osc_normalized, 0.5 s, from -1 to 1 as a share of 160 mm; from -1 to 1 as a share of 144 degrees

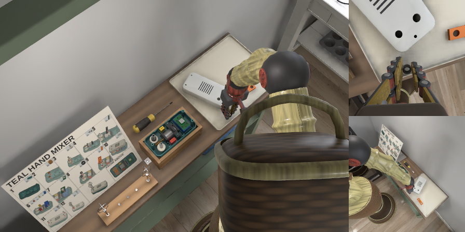R 506 -77 39, 1 0 -100, 7 -100 0, 19. Base. Camera -38 339 1439, 39 -13 -91, -33 -94 -1

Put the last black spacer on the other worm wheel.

[-0.071, 0.312, 0.531, 0.000, 0.000, 0.097, 0.80, 0.000, 0.000, 0.000]
